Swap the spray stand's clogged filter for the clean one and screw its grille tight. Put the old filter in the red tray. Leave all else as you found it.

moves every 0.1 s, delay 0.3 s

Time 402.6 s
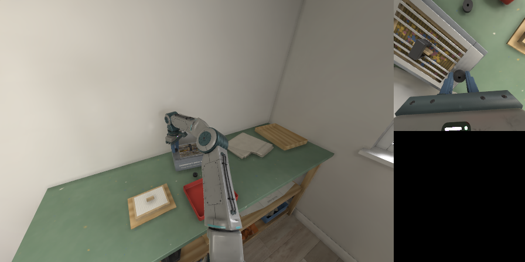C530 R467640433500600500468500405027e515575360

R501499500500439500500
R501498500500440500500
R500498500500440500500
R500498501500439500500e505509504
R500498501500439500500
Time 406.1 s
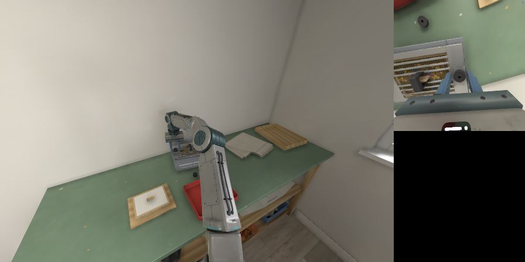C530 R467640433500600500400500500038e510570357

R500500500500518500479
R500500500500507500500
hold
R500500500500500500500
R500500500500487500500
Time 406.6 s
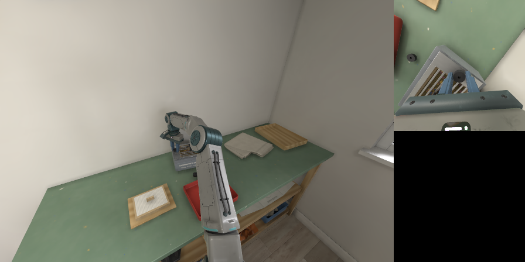C530 R467640433500600500415500553027e508569356

R500500500500463500500
R500499500500444500500e510507505
R500499500500437500500
R500498500500437500500
R500498500500437500500
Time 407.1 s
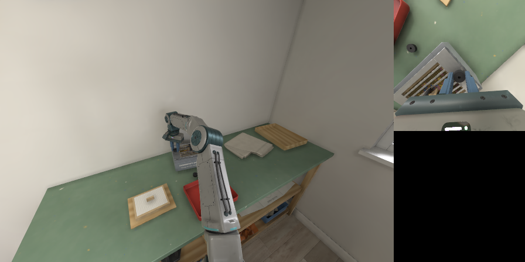C530 R467640433500600500400500501027e510570357

R500498500500437500500e510508505
R500497500500436500500
R500497500500436501500
R500497500500437501500
R500496500500437501500
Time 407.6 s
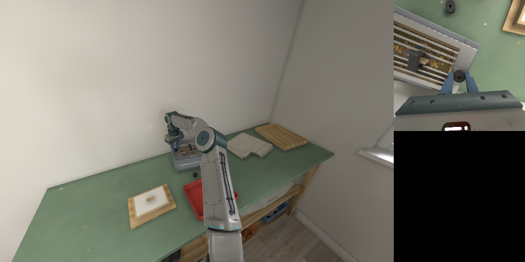C530 R467640433500600500444500417027e514574360

R500496500500436500500e507509504
R500495500500436500500e507510505
R500495500500437501500e507509504
R500495500500437501500e505507503
R500494500501437501500e505506503
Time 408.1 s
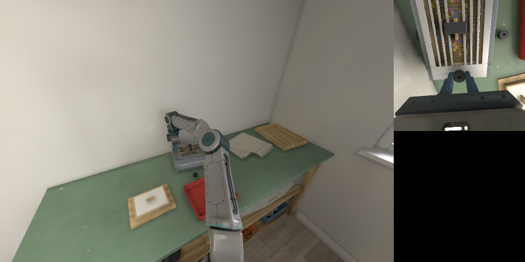C530 R467640433500600500559499419027e518578362

R500496500501436500500e504507503
R500501500500436500500e504509504
R500501500500450500500
R500500499500474500500
R500500500500492500500
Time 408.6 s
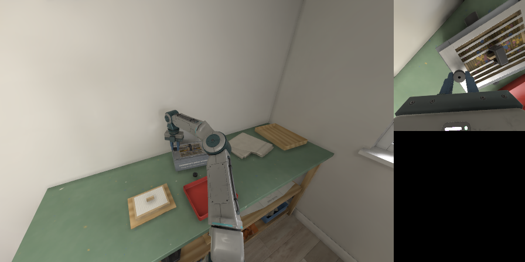C530 R467638433500600500599500515027e520582364

hold
R500500500
R500497500500502500500
R500488500500509500500
R500478499500520500500
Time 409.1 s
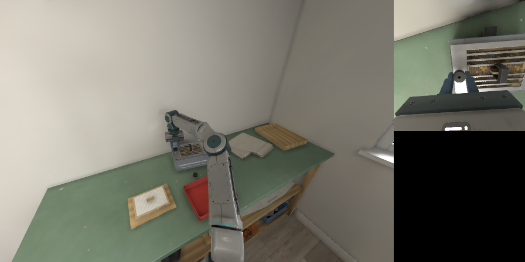C530 R467639433500600500596500528027e521582364

R502472493500536500500
R505475485500550500500e507477488
R509483475500557500500e519472483
R511493466499559500500e525468479
R512499461499559500500e525464474
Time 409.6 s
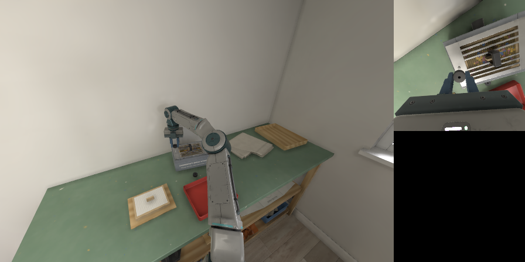C530 R468628429500600500596500473027e521575361

R513500460499559500500e520463471
R512502461499559500500e514464468
R512504462499559500500e508466468
R511511465499559500500e503470469
R510518469499559500500e498475473
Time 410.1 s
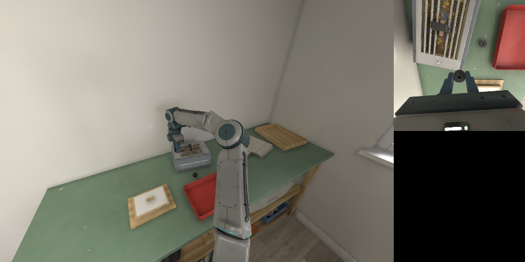C530 R473628410500600500526500404027e531558347

R508529475499559500500e493482481
R506539481500558500500e489490491
R503549489500553500500
R501554495500546500500
R500552499500539500500
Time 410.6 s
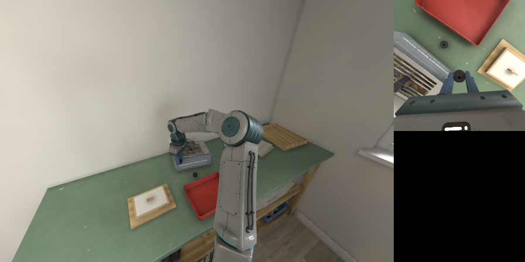C530 R477639398500600500439500421027e529546336

R500545500500532500500
R500531500500520500500
R500519500
R500508500
hold
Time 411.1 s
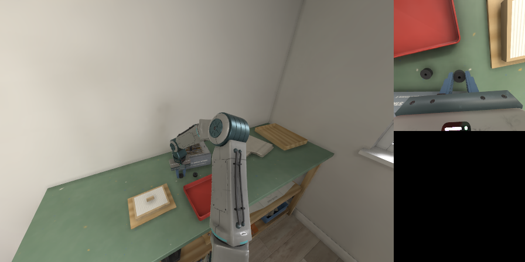C530 R478663397500600499404500473027e522551342

hold
R500500500500500500517
hold
hold
hold
R500494500
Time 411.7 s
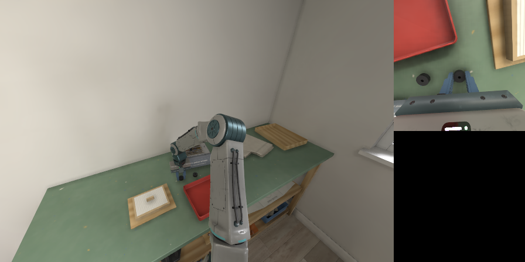C530 R478665397500600500404500473044e522552343

R500484500
R500469500e506489487
R500457500
R501449501
R501445502
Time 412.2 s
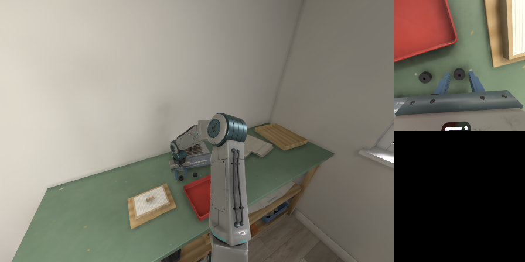C530 R478656396500600500404500473044e523549340

R502446509500500500496
R505450519
R509462533e504507509
R513476544e504518524
R515489552
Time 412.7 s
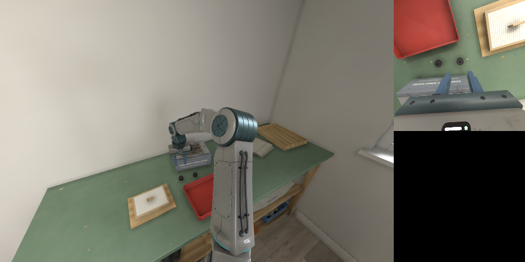C530 R479632400500600500404500473040e524542331

R515497555
R515501556
R516502556
R514505548
R509510534
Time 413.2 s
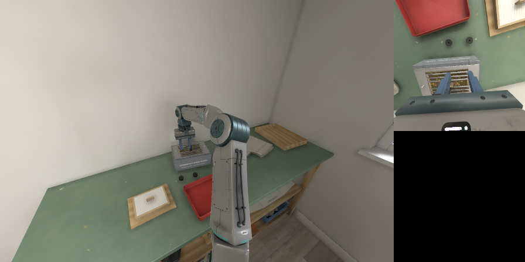C530 R487625428500600499404500473040e523555346

R505511518
R502506508
R501501502
hold
R500500500500501500500
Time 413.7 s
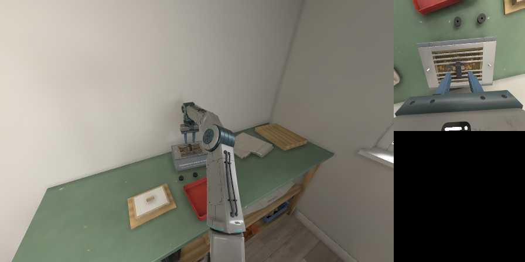C530 R490628440500600500404500473040e519569357

R500500500
hold
hold
hold
R500511499500500500494
R500521499
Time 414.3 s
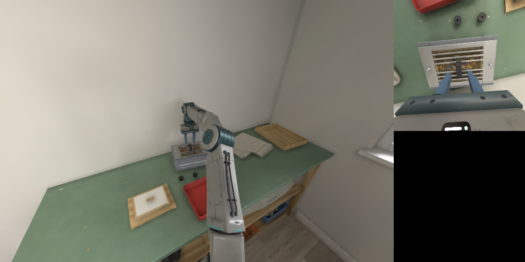C530 R490628440500600500404500474040e519569357

R501523499
R500517500
R500509499
hold
hold
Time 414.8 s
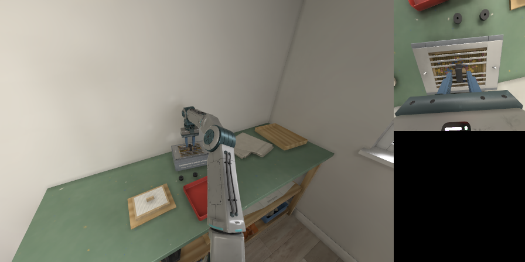C530 R491637439500600500404500474034e520570357

R500499500500500500474
hold
hold
hold
hold
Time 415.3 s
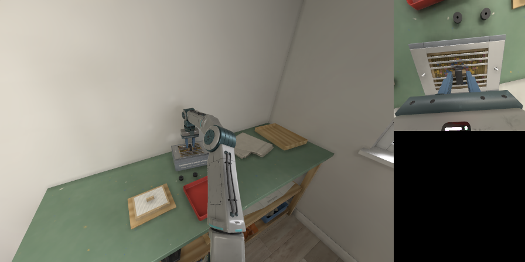C530 R491637439500600500404500474015e520570357

hold
R500489500
R499476500e499497498
R495462498e496494496
R488458493
R472469486
R456485478
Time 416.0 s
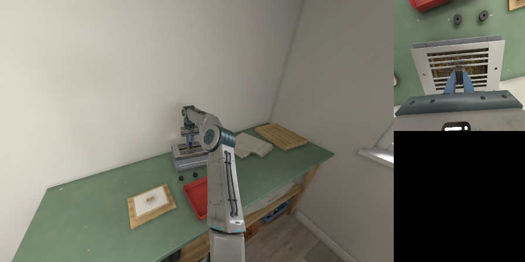C530 R489627439500600500404500474016e520569357

R447497473
R446499472
R447499472
R447499472e479494493
R446499472e478497494
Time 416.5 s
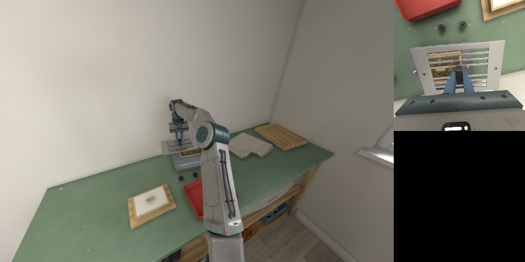C530 R467622428500600500404500474016e511562352

R447500473e476499495
R448505473e475501495
R451515474
R461531480
R473544486
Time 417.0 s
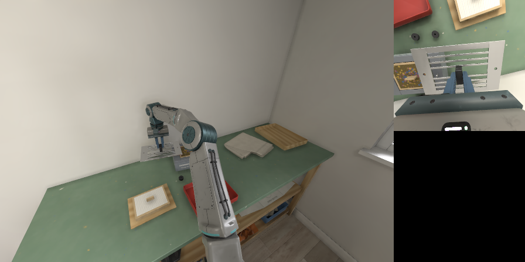C530 R440623415500600500403500474016e499560349

R488554493
R496556497
R500553499e500518513
R500545500
R501531500
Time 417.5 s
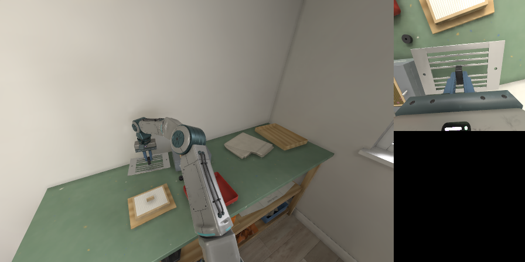C530 R430645410500600500404500474016e492566351

R501519500
R501507499
R500502499
hold
hold
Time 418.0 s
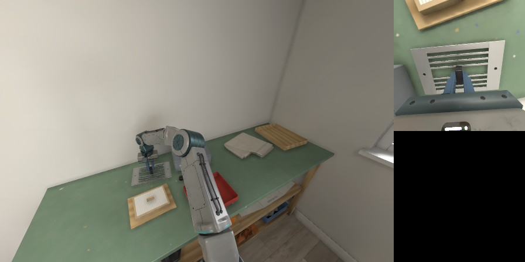C530 R430660410500600500404500474016e492572355

R500501500500500500524
hold
hold
hold
R500494500500501500500
R500482500500503500500
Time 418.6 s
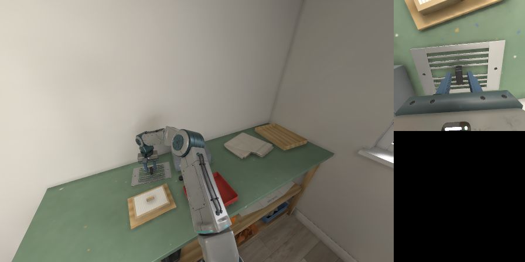C530 R430660410500600500404500474040e492572355

R500467500500509500500
R501453500500517500500
R504446502500525500490
R511445506500531500500
R524455513500533500500e510485492
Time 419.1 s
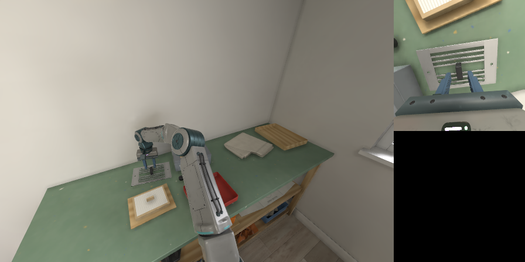C530 R430649410500600500401500486040e492567352

R538471520500534500500e517490497
R548487525499532500500e521494501
R552495526499531500500e521497503
R552499527500529500500
R553501527500529499500
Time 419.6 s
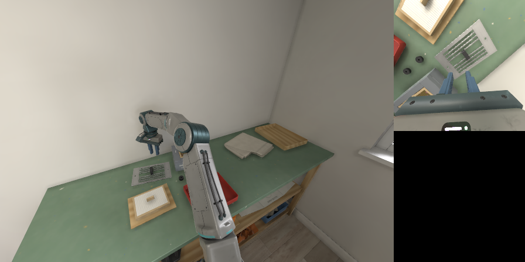C530 R446629418500600500411500545030e497560348

R553500527500528500500
R553501527500529500500
R553501527500529500500
R552500527500529499500
R545503523500524499500
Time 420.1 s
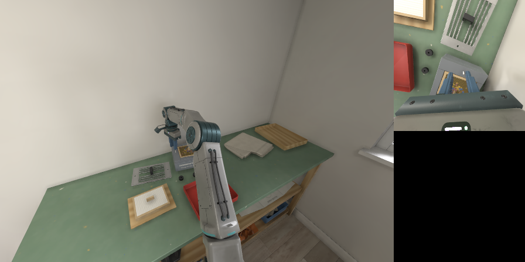C530 R470629430499600500440500580030e507560350

R533509517500517500500e513512510
R518510510500510500500e509509506
R507506504
hold
hold
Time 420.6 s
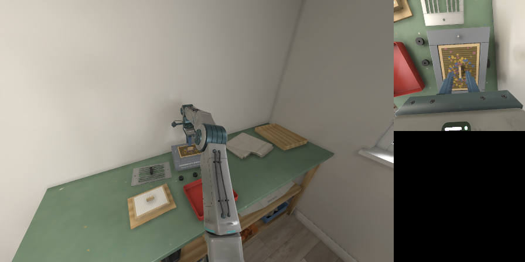C530 R490632440500600499474501596030e513566355

hold
hold
R500500500
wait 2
R501512500500500500496
R501524500
R501528500
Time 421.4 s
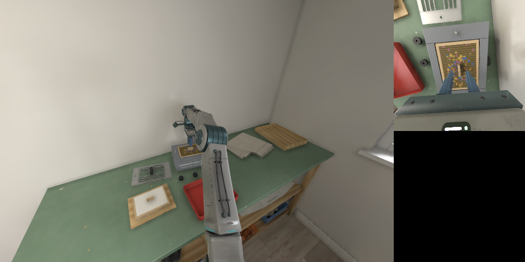C530 R490632440500600500473500596030e513566355

R500521500
R500511499
hold
hold
R500499500500500500474
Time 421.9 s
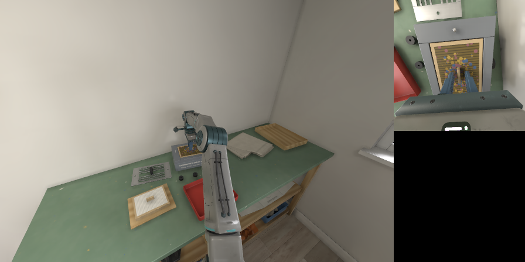C530 R491643440500600499473501596026e513568356

hold
hold
hold
hold
hold
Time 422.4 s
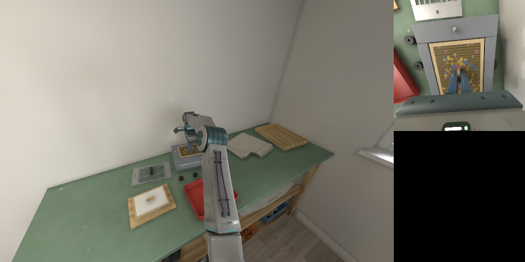C530 R491643440500600499473501596005e513568356

R500489500
R500477500
R501464497501499500500
R503461491500498500500
R510470475500497500500
R517486458500496500500e521458464
R521496447500496500500e523454456
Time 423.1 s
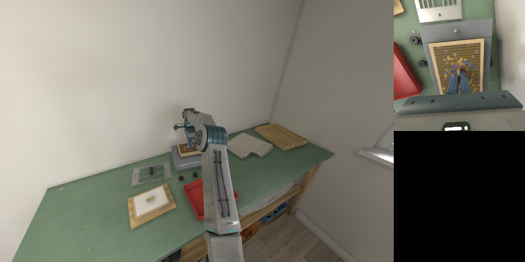C530 R491631438500600500472500596005e513564353

R521498446499497500500e519459455
R520499447499497500500e513464456
R521500446499497500500e510468455
R522499446500497500500e507472453
R521499447499496500500
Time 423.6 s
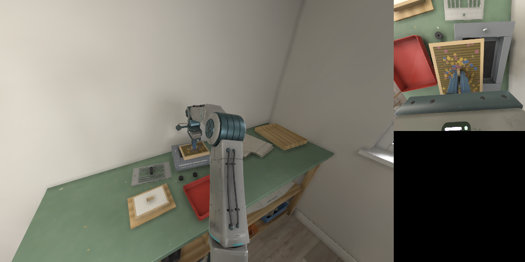C530 R500627414500600500466500594005e522543333

R520499447499496500500
R521500447499497500500
R521504448500497500500
R520512451500497500500
R515527462499497500500
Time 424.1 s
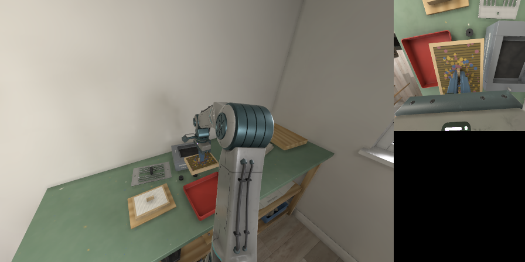C530 R510627387500600500461500592005e523530309

R510540475499497500500
R505542488
R502534496
R499519499500499500500
hold
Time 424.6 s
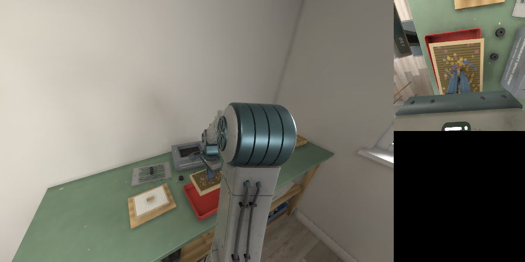C530 R517639371500600500456500590005e522528301

hold
hold
hold
hold
hold
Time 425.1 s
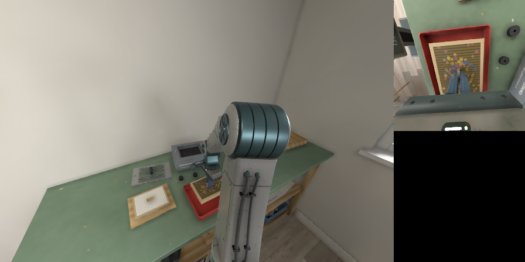C530 R517646370500600500456500590005e523529305

R500511500
R500523500
R500529500e509508522
R500526500
R501520499
R500514500
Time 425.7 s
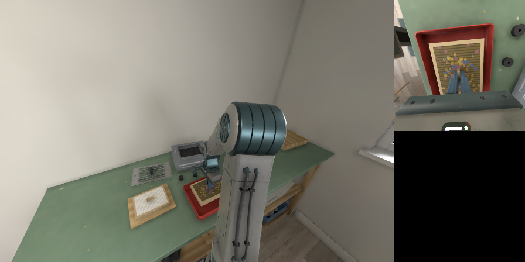C530 R517653370500600499456500590005e525531310

R500507501
R500502500
hold
hold
R500502500500500500525
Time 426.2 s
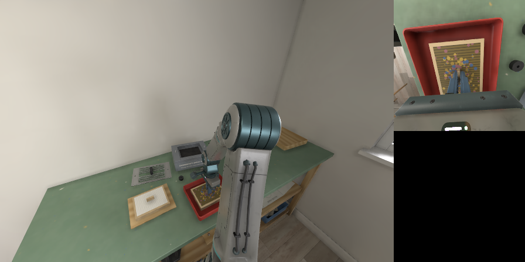C530 R517659370500600500456500590005e526533315

hold
hold
hold
R501494499
R500483500
R499469500
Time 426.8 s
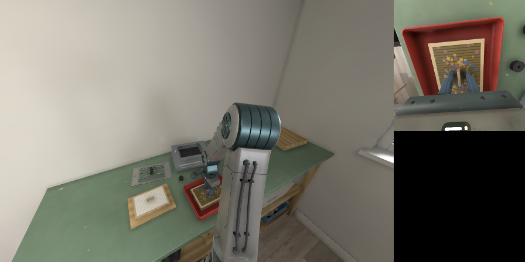C530 R517660370500600500456500590030e526533315

R496458500
R484461497
R465474494
R449488492
R442496492
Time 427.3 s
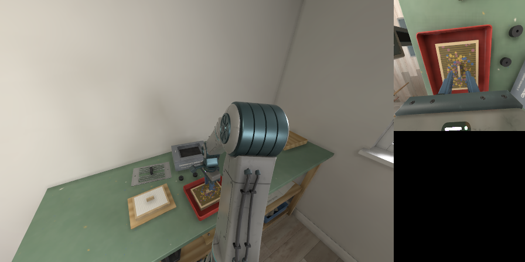C530 R514645370500600500456500590030e522529304

R442500491
R442501491500499500500
R442500491e490504512
R441499491
R442500491
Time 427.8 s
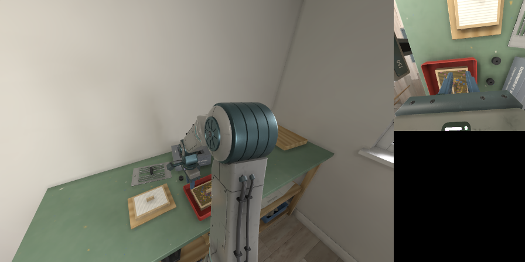C530 R487642366500600500455500589030e515528303

R442500491
R442500491
R442500491
R451505493
R466512495500499501500
